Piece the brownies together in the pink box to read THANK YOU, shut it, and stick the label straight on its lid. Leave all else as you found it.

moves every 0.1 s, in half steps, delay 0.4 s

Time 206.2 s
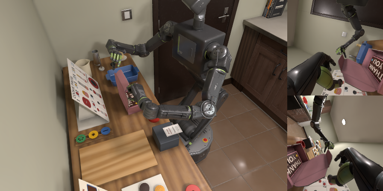C543 R438681515483555418566445449032t515514624i515579625m506543574r490540566l478539560e481701602 L466682452431555546489555417032t515486624i515421626m506456574r490460566l478461560e564686421

R499532487514494543500 L488532508459506522500
R502544484507498526500 L490544511475502514500e502508503
R505550485 L493552514
R509544480 L492544517
R512532478500506500500 L492532522500496500500
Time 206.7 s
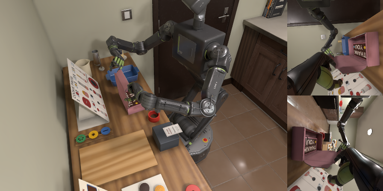C543 R436686513461554426586492449032t515514624i515579625m506543574r490540566l478539560e478698602 L463687452420554526475509404032t515486624i515421626m506456574r490460566l478461560e563684421

R512516482500522500500 L495516518500478500500
R511504488500536500500 L501506513499462498500
R516498495500548500500 L510500512499452498500
R522498498500552500500 L513498513500446500500
R524496496500552500500 L514500515500446500500
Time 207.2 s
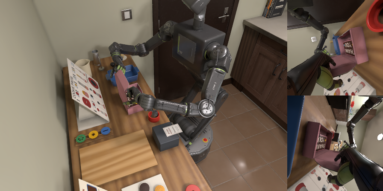C543 R437698508454553428584499446032t515514624i515579625m506543574r490540566l478539560e483703602 L460699457417553519478501402032t515486624i515421626m506456574r490460566l478461560e565689423

R520496494500550500500t500501500e532538472 L512498518501450502500
R519496493498544501500t500503500 L510498520501458502500
R519496493498534501500 L510498520500466500500t501497500
R522494493500520500500t501505500i499502500 L510496520500478500500
R525496494 L512496523t502495500
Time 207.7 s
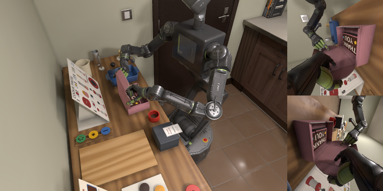C543 R440698507428553456552499414034t515512624i516579625m506543574r490540566l479539560e492710603 L462699459418553480524500403034t514488624i515421626m506456574r490460566l478461560e573691421

R525498491t500506500 L511498524
R526498488 L507500526t501494500
R524498485t499507499 L505500526t500493500
R521498481t499507499 L504500524
R517498482 L501500523t500494499
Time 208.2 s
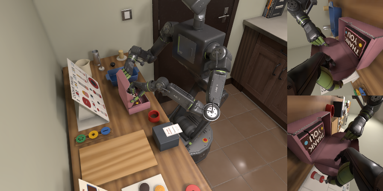C543 R445698506420553472532498405035t516511625i515579625m506543574r490540566l479539560e497716596 L465699463423553463544501410035t516489625i515421626m506456574r490460566l478461560e572697425

R515498483 L499500524t500494499
R511498488t498506500 L499500517
hold
hold
Lt500494500
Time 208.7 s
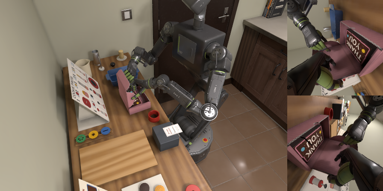C543 R450698502420553472532499405032t516514624i515580625m506543574r490540566l479539560e498717592 L465699469423552463544501410033t515487624i515421626m506456574r490460566l478461560e570699428

hold
hold
Re487490509 Lt500494499
R503500498e470476527
Re461464535
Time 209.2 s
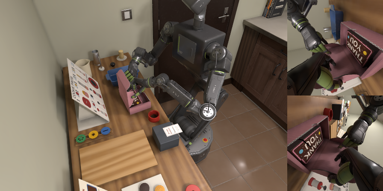C543 R450698501420553472532498405032t515515625i515580625m506543574r490540566l479539560e498717591 L465699471423552463544501410032t515486624i515421626m506456574r490460566l478461560e569700429

Rt499504499e458462534
R501498502e467468526
Re484484513
R503498501
Lt500495500
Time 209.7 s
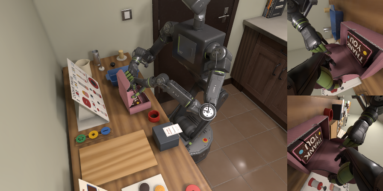C543 R451698501420553472532499405031t515515625i515580625m506543574r490540566l479539560e490711598 L465699471423552463544501410032t515485624i515421626m506456574r490460566l478461560e569700429

hold
hold
R500496522t500503500 L515496486
R497492543501500497500 L527490468502500499500
R495480551500498488500 L533478459512498492500
R493466552496496476500 L534466457522500483500t500499500
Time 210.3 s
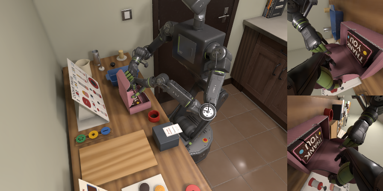C543 R450698501420553472533499405032t514515624i515580625m506543574r490540566l479539560e488709600 L465699471423552463544501410032t515485624i515421626m506456574r490460566l478461560e569700429

R489452550493496459500t500499500 L531452456533502477500t500502500
R486444545492496448500t500497500 L526442459542502473500t500504500e504452469
R483444532493500445500 L517444463546498468500t500504500e488462482
R478452521495506444500t501498500 L504452469545494466500
R471468507500514445500 L486466475541488464500
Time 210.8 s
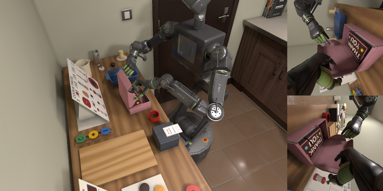C543 R449692514432566468534490407029t514517624i515580625m506543574r490540566l479539560e485699614 L473693461430566473544510411028t515482624i515421626m506456574r490460566l478461560e577691420

R467482493507520448500 L474480481536482460500
R465490482510522449500 L464490485533478459500
R464496478511524450500 L461496487529478460500
R471508469515520457500 L458510498523482459500
R480522458517512463500 L457522514516488461500
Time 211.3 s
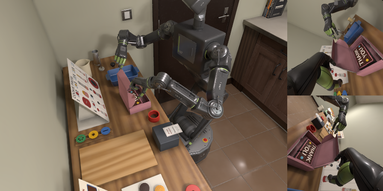C543 R443682518471591470515473405032t515514624i515580625m506543574r490540566l479539560e475689610 L473683453458591500559527424032t515485624i515421626m506456574r490460566l478461560e568682418

R495538451517502475500 L462538529507496470500
R509544451516496487500 L470544538499504479500
R521530463509502492500 L486532538500498488500
R528512477503512493500 L501512535505486492500
R530502488498514494500 L512504530507486496500
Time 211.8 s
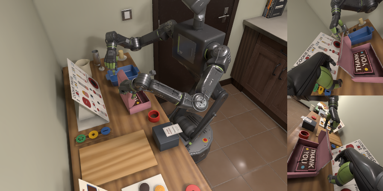C543 R437688509505599485493485401032t515514624i515580625m506543574r490540566l479539560e467685592 L462688455492599514577515437032t515485624i515421626m506456574r490460566l478461560e550675424

R532500494495510496500 L518500524507492503500
R529502498491504501500 L519500521505496508500
R529502500488498503500 L522502519505500511500t502498500
R535506506483494504500 L529506519507504515500
R540510514480494506500t502504500 L537510517509508518500t504497501
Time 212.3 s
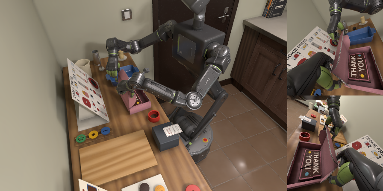C543 R444692502511599487486489402034t514513624i515580625m506543574r490540566l479539560e468688589 L462693464498599517581512443034t513487624i515421626m506456574r490460566l478461560e548678427

R542514518478492507500 L541514516511510521500t504496501
R541520519475490506500e544540543 L541520516512510523500
R538524518475488506500t503504501e548540538 L539524513511512521500t504495500
R535526518478486507500t504505501 L536528512509514521500t505495500
R531530515481484507500 L532532513509516521500
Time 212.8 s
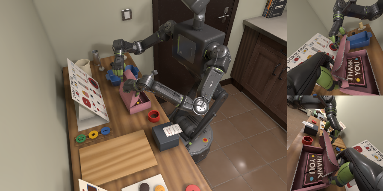C543 R452695504507596472491472404034t513512624i515580625m506543574r490540566l479539560e475696599 L469696469484596524576528441034t513488625i515421626m506456574r490460566l478461560e559688425

R530534514481482507500t504504500 L531536511507518519500e541530509
R526534511483482506500t504504500 L527536509506518517500t503496499
R522532508484482505500 L522532508505518516500
R512520504491488504500 L513520506
R506508501 L505506504502504503500
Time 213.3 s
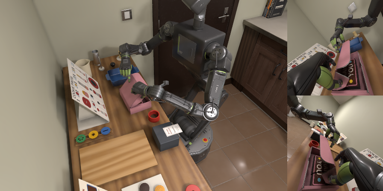C543 R461703509505589454507454412032t514514625i515580625m506543574r490540566l479539560e488704609 L478703473471589535560546434032t515486625i515421626m506456574r490460566l478461560e573698426

L501500502
Rt503503499 Lt502497500
R503496501t502501499i500502500 L501498502496500498500t502499500i500498500
R495484510502498499500t502500499 L501494502482502488500
R484470515503496501500t502500500 L503488501466502477500t501500500
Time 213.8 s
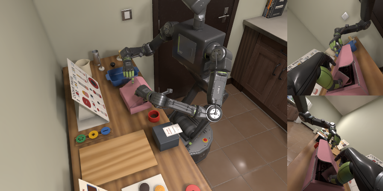C543 R463707510507585449516448416032t515515625i515580625m506543574r490540566l479539560e493707611 L481708474467585540551552431032t516486624i515421626m506456574r490460566l478461560e577702428

R472472482512488500500 L500480504453502468500
R463482438521478499500t498498500 L498478508446498464500t499501501
R458490408526474500500t498498500 L499480510448484460500t498502501
R463498398529472500500t498500500 L502482511455468460500t498502500
R472508401525476503500 L507486515468452466500
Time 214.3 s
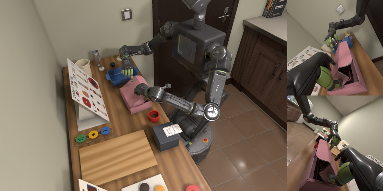C543 R460703510509588453519452415033t517514624i515581625m506543574r490540566l479539560e487704608 L481706474482596520556527421033t517486624i514418625m506456574r490460566l478461560e568692424

R480518410519484504500 L511490517479440475500i501502500
R489534424509492503500 L511494517489434486500
R498546435 L509496518495432492500
R502556444501500502500 L507498519501430497500i501503500
R504556455 L506500517502430503500
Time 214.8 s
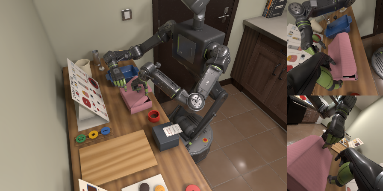C543 R450705485518596478539472412035t515512624i515581625m506543574r490540566l479539560e469692573 L482702476516597485580478444036t515488624i515417625m506456574r490460566l478461560e549677426

R508546476 L504500517503430505500e486500511
R512538497 L503500515505432504500i500502500e483476504
R513522506 L501500516502438503500e481462500
R515506509 L499498513502450503500e483462499
L500498507501470502500e488476500
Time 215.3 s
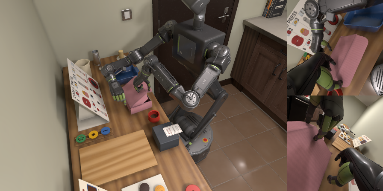C543 R451719471518596480541474412035t515512624i515581625m506543574r490540566l479539560e472692560 L484702480523597499597477506035t515488624i516419625m506456574r490460566l478461560e544678430

hold
R503498501
hold
L503500501501500502500
L504502502498500508500i499500499
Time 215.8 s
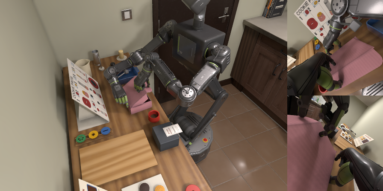C543 R453722472518596480541474412035t515512624i515581625m506543574r490540566l479539560e473695562 L484702483519598508589479540035t515488624i515420625m506456574r490460566l478461560e541671430

L504506502492500517500
L504514502487498525500i499499500
L504518502485498529500
L500520500487500528500i500499500
L496520498491502523500i501500500
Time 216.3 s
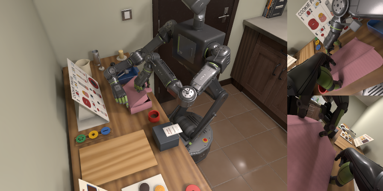C543 R453723472518596480541474412035t515512624i515581625m506543574r490540566l479539560e474695562 L483703483513599506590486541035t515488624i515420625m506456574r490460566l478461560e542671430

L490520495494500513500t501497500
L485516491497500507500t501496500
L482512490500500500500t501494500
L481510489t502492500
L486504493501500497500t502490500
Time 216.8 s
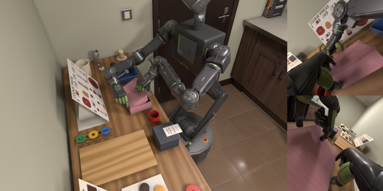C543 R453722472518596480541474412035t515512624i515581625m506543574r490540566l479539560e474695562 L482708483492600497591509541039t514492624i515419625m506456574r490460566l478461560e545676429

Ri501500500 Lt502489500
Rt502500501 Lt501493500i500501500
L499500498t500492500i500505500m500500498r500500498l500500498
Ri502500501 Lt500493500m500500497r500500497
Rt503500500 L494504499499500503500m500500497r500500497l501500497
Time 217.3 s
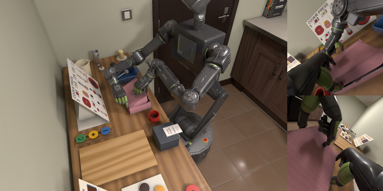C543 R453722472518596480540474412035t514512624i514581625m506543574r490540566l479539560e473695562 L479710481494600497591507541041t515494624i515419625m506456574r490460566l478461560e545676429

L493510500498502504500m500500497r500500497
L499516503495502508500m500500497l501500498
L507520503495500510500r500499498l500499498
L509520503498500504500
Rt503501500 L509516503503500493500m500500499e502502499
Ri502499500 L510516505510500482500e497494499
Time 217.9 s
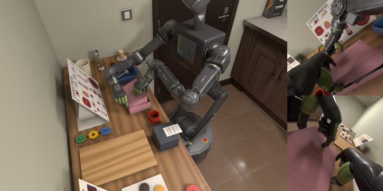C543 R452722472518596479540474412035t514512625i515581626m506543574r490540566l479539560e473695562 L478711482490599495591511540042t514497624i515423625m506456570r490460562l479461557e545677429

L513514506511500474500e495498503
Rt503500500 L516514506512500471500e494502506
L518512510513500472500e494500506
Ri500500499 L517508508511500474500
Rt499500500i499500500 L516506506510500475500t500499500i500498500m500500506r500501505l500501504
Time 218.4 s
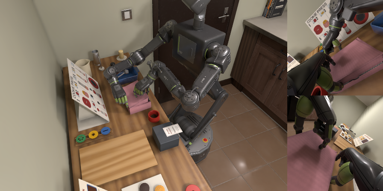C543 R452722472518596479540474412035t515512625i516581626m506543574r490540566l479539560e473695562 L480714483496600499591504540041t514493624i514418625m506456568r490459561l479460555e546677429

Rt498500500 L509504503506500484500
R500498500i499501500 Li500496500m500500505l500501503
L506504501i500497501l500500501
Rt499500500 Li500497501
L503498501500500500500i500497501
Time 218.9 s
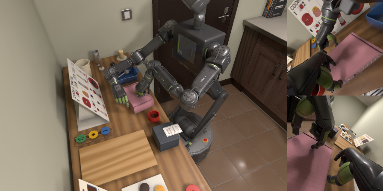C543 R453723472518596480541474412035t516512625i516581626m506543574r490540566l479539560e474695562 L484716485516598507590483540034t515487624i515420625m506457573r490460565l479461558e544677430

hold
L500498500
hold
hold
L503502501501500497500
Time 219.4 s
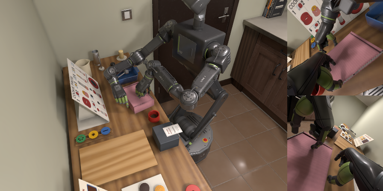C543 R453723472518596480541474412035t515512625i515582625m506543574r490540566l479539560e474695562 L484716485516599507590483540035t515487624i515418626m506457574r490460566l478461559e544677430

R501498502 L503504501
R498494501 L503500501501500497500i500498499
R497486499 L503492501
R496468498 L503474501
R496452498 L501454502i500501500
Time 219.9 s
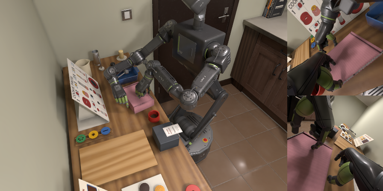C543 R453722472518596480541474412035t515512625i515582625m506543574r490540566l479539560e474695562 L484716485517598507590482540035t515487624i515418626m506457574r490460566l478461559e544677430

R497442499 L502442503i500502500
R499442498 L503440501
R500448500 L503448501e490458492
R502462499 L503460501e492452491
R502478499 L502478499e497470492
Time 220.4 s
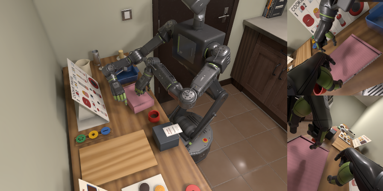C543 R451713472518596480541474412035t515512625i515582625m506543574r490540566l479539560e471691561 L484707485518598508590481540035t515487624i515418625m506457574r490460566l478461559e542673430

R503492501
hold
L503498501
hold
hold
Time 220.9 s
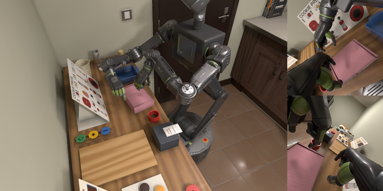C543 R451705472518596480541474412035t515512625i515582625m506543574r490540566l479539560e469688560 L484699485518598508590481540035t515487624i515418625m506457574r490460566l478461559e540665429

R504496502
hold
hold
R503498501
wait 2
R497490525501508502500 L509492466498504508500t500497500i500503500
R489482553504516502500 L513486428495510518500t500495500i500505500m500500497r500500498l501500498
R485476576506520501500 L517482401490514525500t500497500i500503500m500500499r499500500l501500500
R483472592506522501500 L519482385489516531500t500501500i500500501m500500501r500500501l500500501
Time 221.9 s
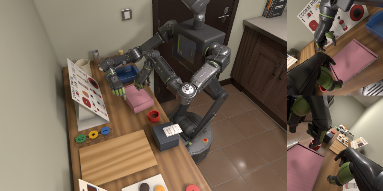C543 R451705472518596480541474412035t515512625i515582625m506543574r490540566l479539560e469688560 L484699485518598508590481540035t515487624i515418625m506457574r490460566l478461559e540665429

R481470600506524501500 L519486378488518534500r500500501e640498433
R482468602506524501500 L518490377489520535500i500499500
R482468602506522501500 L518490377492516536500
R485470602508522502500 L518492377492514536500
R485470602508522502500 L519492378492510536500
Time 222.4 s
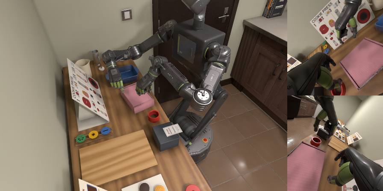C543 R447700490513597481525478406035t515512625i515582625m506543574r490540566l479539560e468690581 L487696461497600500595503530031t515485624i515421626m506457574r490460566l479461559e567665412

R485470602507524500500 L523494378493506538500
R490472602509526499500 L527494380493502538500
R494472597509524499500 L533494386493500538500
R500476581506522498500 L539496408495500532500
R506482558504520500500 L540496436496502524500
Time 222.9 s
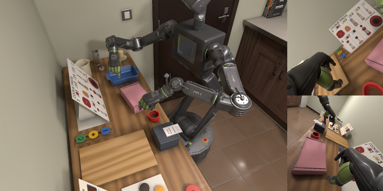C543 R442691519507599484504484401035t515512625i515582625m506543574r490540566l479539560e471686606 L490694426464593494592536515032t515486624i515421625m506457574r490460566l478461560e605663408

R506492532 L524496468499502513500
R502498511502502499500
R498500501502500499500
R500498500 L499498503
B499500501
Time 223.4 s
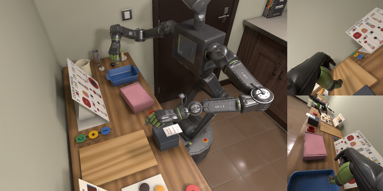C543 R442686540504599489483490402035t515512625i515582625m506543574r490540566l479539560e478679623 L498693401440579491579561512032t515486624i515421625m506457574r490460566l478461560e621659411

B491499508
B476497520
B462496531
B453495538
B451494540
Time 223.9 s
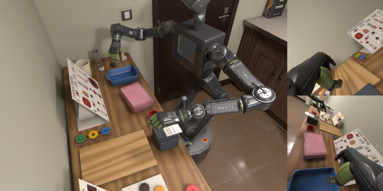C543 R442686540505599490483491402035t515512625i515582625m506543574r490540566l479539560e478679622 L499693401439579491578561512032t515486624i515421625m506457574r490460566l478461560e624659412

B457494536
B469496526
B486498512
hold
hold
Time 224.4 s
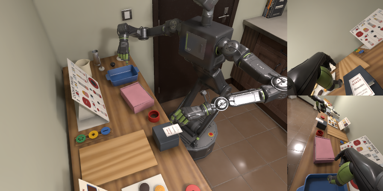C543 R461685539505599490496490401035t515512625i515582625m506543574r490540566l479539560e485679624 L536691408441579483576562522032t515486624i515421625m506457574r490460566l478461560e658659436

hold
hold
hold
hold
hold
